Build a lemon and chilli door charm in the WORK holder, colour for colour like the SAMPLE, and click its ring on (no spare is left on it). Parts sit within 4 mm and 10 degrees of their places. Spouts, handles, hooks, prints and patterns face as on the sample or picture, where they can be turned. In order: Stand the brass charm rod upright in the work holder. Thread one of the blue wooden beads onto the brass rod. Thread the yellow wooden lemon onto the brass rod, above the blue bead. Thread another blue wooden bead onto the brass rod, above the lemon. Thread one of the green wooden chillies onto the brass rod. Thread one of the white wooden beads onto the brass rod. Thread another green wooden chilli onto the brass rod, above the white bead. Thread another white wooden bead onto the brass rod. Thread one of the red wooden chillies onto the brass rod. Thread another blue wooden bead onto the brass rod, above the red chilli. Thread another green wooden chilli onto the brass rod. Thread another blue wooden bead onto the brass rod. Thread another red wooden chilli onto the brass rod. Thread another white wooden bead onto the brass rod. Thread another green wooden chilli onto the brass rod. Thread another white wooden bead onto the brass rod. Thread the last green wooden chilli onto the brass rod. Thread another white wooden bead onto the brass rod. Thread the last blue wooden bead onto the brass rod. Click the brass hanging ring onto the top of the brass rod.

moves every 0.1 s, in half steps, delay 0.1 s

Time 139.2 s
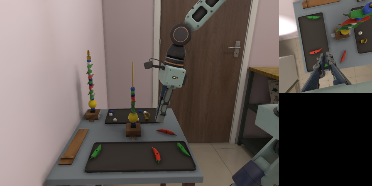C518 R519573408479598498489500599008e596445399

R504506510498506498513
R510514522496516494500
R514524534494524492500
R518528540492526490500
R520530544490528490500
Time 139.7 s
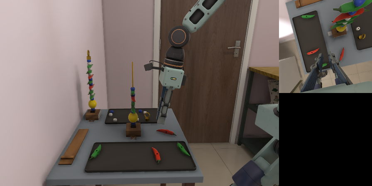C518 R521577413484599497502503600021e592446402

R518530544490530490500
R518530544490530490500
R520530544490530492500
R520530544490530494500
R520530544490528494500
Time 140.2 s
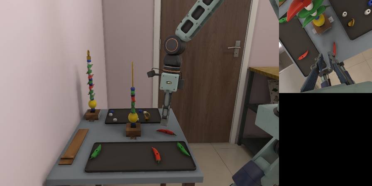C518 R526585425490599491530512595021e586451410

R518526538490524494500
R514520530492518496500
R506510516496510498500
hold
hold
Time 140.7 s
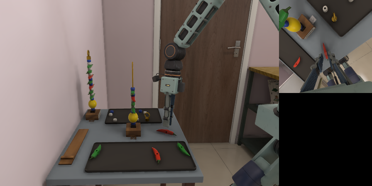C518 R529590433492599485546517587021e583454416

hold
R500514498
R500528496
R498528496
R498518498
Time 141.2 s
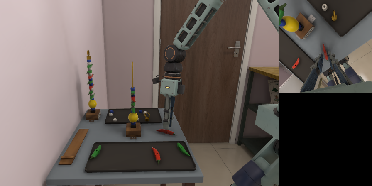C518 R529594432493599485546516587021e581456417

R500508498
hold
R500500500
R500500500500500500486
R500500500
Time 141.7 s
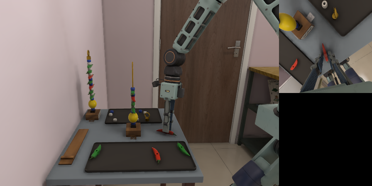C518 R529595432492599486546516587021e580456418

hold
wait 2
R500500500500500500495
hold
hold
R502500504492500504500
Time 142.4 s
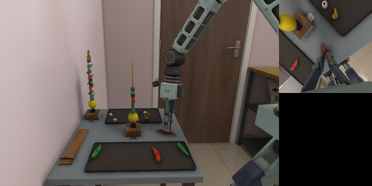C518 R529595432492599485546516587011e580456418

R504500506482500510500
R504498508476500514500
R504498508474500514500
R504500508472500514500
R504502508470500516500
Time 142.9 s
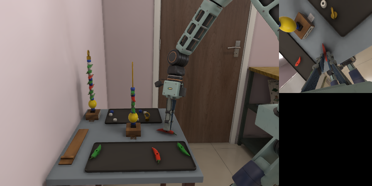C518 R530595434484593468543536583011e587460433

R502502508472500516500
R504504506472500516500
R504504506472500514500
R504504508472500514500
R502506508476500514500
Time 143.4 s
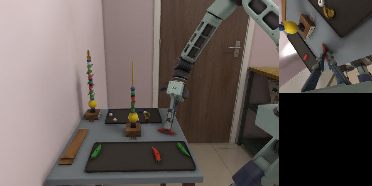C518 R531596436472578445536562570011e593470450

R502506506480502512500
R502504502488500508500
R502500500496500502500
hold
R500500500
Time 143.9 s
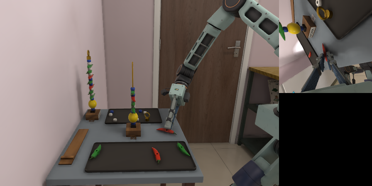C518 R532597437467569435532573561011e596476456

R500502500500500500510
R500500500500500500504
hold
hold
hold
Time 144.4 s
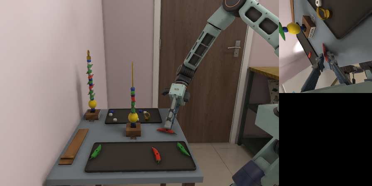C518 R532597436467569436532573561016e596476456

hold
hold
hold
R502500506
R506500510
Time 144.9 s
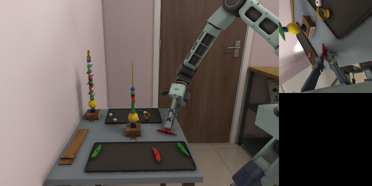C518 R532597437467569436532572561016e596476457

R506494512504500498500
R506490512508500496500
R504488508512500494500
R502492504516500492500
R500492498516500490500
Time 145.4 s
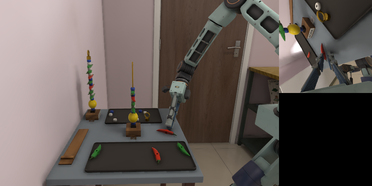C518 R533595439469574441534567566016e596471452

R498492498516500490506
R498494498518500490500
R498494496518500490500
R498494496516500492500
R498494496516500492500
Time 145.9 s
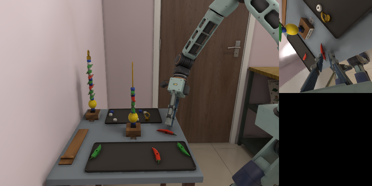C518 R533593439476585454540552575022e592463441

R498496496516500490500
R498496494516498490500
R496496494518500492500
R498496496518500492500
R498496494516500490500
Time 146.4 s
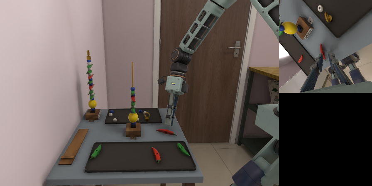C518 R532592438482593468543537582022e589457430

R496498494516500490500
R496498494516500490500
R496498494516500492500
R496498494518500492500
R498498494518500490500
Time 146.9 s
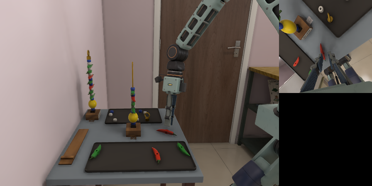C518 R531591436490598481545522586022e586455422

R496500492516500490500
R496500494516500492500
R496500494516500492500
R498500494514500492500
R498500496510500494500
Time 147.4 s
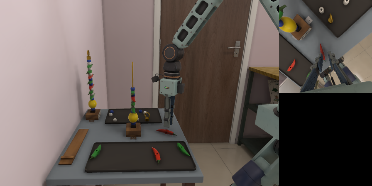C518 R530591434498600498546503588022e580454409

hold
hold
hold
R496506490508500494500
R490512480516502490500
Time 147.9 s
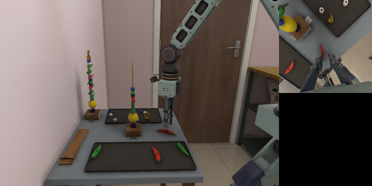C518 R530591434500600501547499588022e580454408

R488516478518502490500
R492516488516500492500
R496514496510500496500
R500514498
R502510500
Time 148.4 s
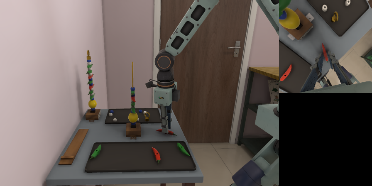C518 R528595430507599514547484587022e572458398

R500506500
hold
hold
R500500500500500500486
hold
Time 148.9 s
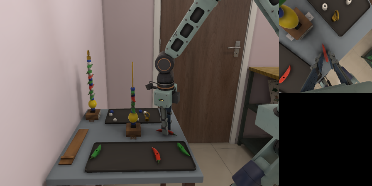C518 R528596431507599514547484587021e571458398

hold
hold
hold
R500500500500500500495
hold
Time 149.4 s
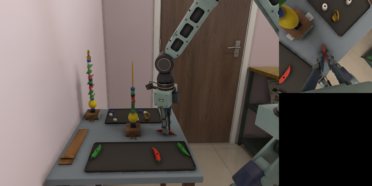C518 R528596431507599514547484587011e571458398

hold
R502500502492500504500
R504500504484500508500
R504500508476500512500
R504500508472500516500
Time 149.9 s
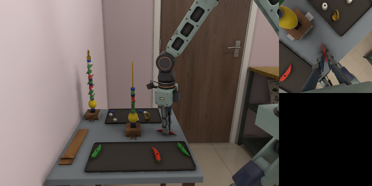C518 R528596431504600506547493588011e575457406

R504500508470500518500
R504500506470500516500
R504500508470500516500
R504500508468500518500
R504502508468500518500
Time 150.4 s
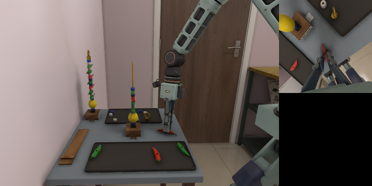C518 R530596433489597479546524585011e585458427

R502502508470500518500
R502504506470500516500
R504504506470500516500
R504504504474500514500
R502504504482500512500
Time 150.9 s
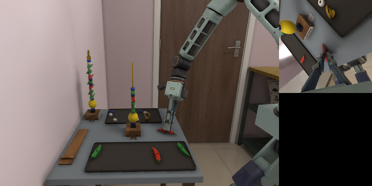C518 R531597435475584453540554574011e593467447

R502502502490500506500
hold
hold
hold
hold
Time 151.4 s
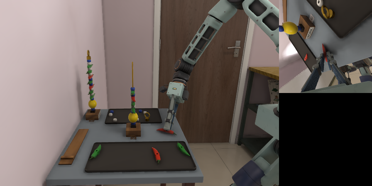C518 R531597435472580447538560570011e595469450

R500502500
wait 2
R500502498500500500510
R500502498500500500504
R500502500
hold
R500502500502500498500
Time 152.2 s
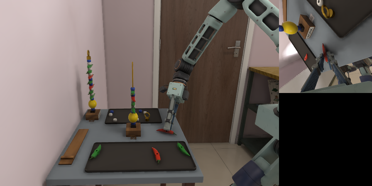C518 R531598435472580447538560570015e595469450

R502500502506500498500
R502498504510500496500
R502496506514500492500
R502496506516500490500
R504496504516500490500
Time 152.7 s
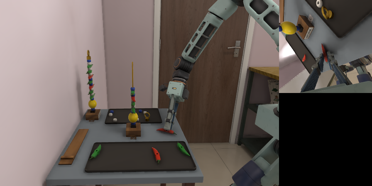C518 R531597436476585454540552575016e593465444

R504498504518500490500
R502498504522500488500
R500496500524500486500
R498492498526500484500
R496490494528500484506
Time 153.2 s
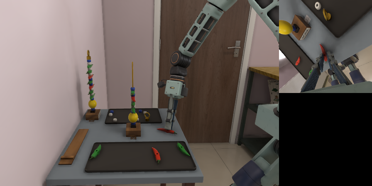C518 R532596437485595471545532583016e587458430

R494486488530500484500
R494484486530500484500
R494482488530500484500
R494486494522500488500
hold
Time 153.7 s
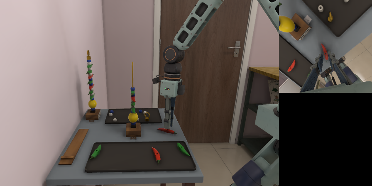C518 R530592434499600498548502588022e580454410

R500500500502500498500
hold
hold
R502516502500504500500
R502530502500506500500
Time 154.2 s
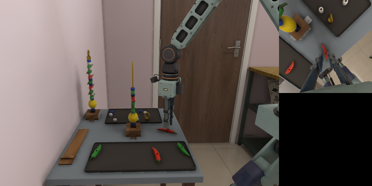C518 R530591434500600500548500588022e579455409

R500532500500504500500
R500522500
R500512500
R500506500500500500488
hold
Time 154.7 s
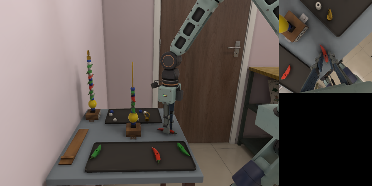C518 R530598434500600500550500586022e576457410

R500502500
hold
hold
R500502500500500500494
R500502500500500500504
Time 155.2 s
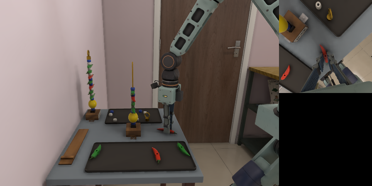C518 R530598434500600500550500586014e576457410

hold
hold
R500474500500496500500
R500446500500488500500
R498428498500478500500
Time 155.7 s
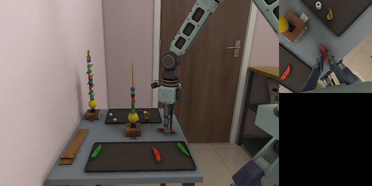C518 R530594434500600500548500588014e580454409

R496424496500468500500
R492422496500464498500
R490424496500462498500
R488430496500462500500
R488432496498464500500
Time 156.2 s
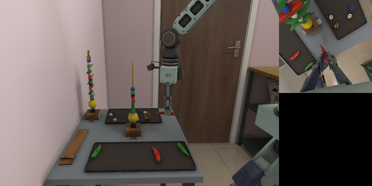C518 R528574433500600501519499598014e591447406

R488434496500464500500
R486438498500462500500
R486440498500462498500
R486442498500464498500
R486442498500464500500
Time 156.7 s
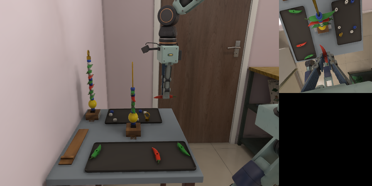C518 R525556432500600500484500599014e597445404

R484442500500462500500
R482446500500462500500
R482448500500464500500
R482448498500464500500
R482452498500462500500
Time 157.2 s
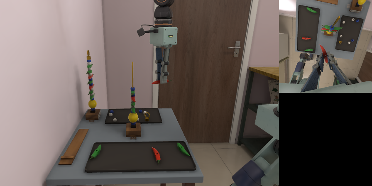C518 R521541432500600501451499587014e599444403

R478454500500462500500
R476454502500464500500
R476458502500464500500
R474460502500462500500
R472462502500462500500
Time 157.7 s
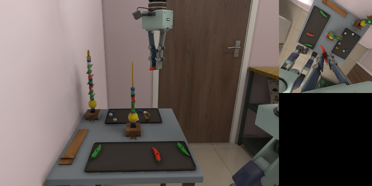C518 R515528432500600501424500565014e596445405

R468466502500464500500
R466472502500464500500
R462476502500462500500
R460484502500462500500
R458490504500464500500
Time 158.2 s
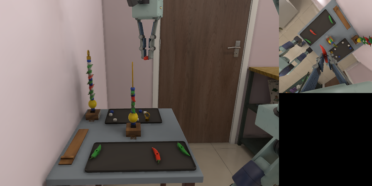C518 R505520432501600501406501534014e588450409

R458498504500464500500
R460504504500464502500
R466508502500468502500
R474508502500476502500
R484506502500486500500
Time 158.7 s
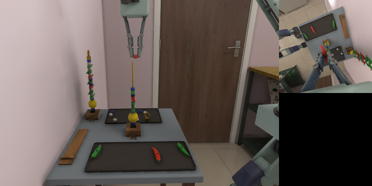C518 R495520433501600501400501502014e579455412

hold
hold
hold
hold
hold
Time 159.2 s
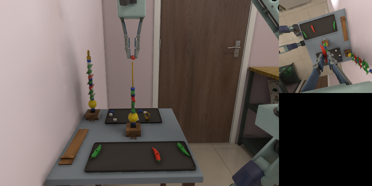C518 R494521433501600501400501498014e578456412

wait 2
R500506500
R500512500
R500516500
R500520500
R500534500
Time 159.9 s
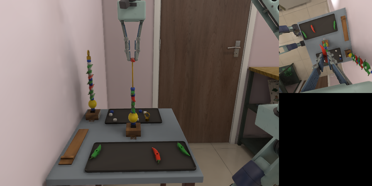C518 R494524433501600501400501498014e578456413

R500552500
R500570502
R500580500
R500576500
R500564500
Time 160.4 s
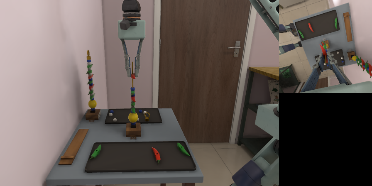C518 R494542433501600501400501498014e577457414

R500540500
R500522500
R500508498
hold
hold
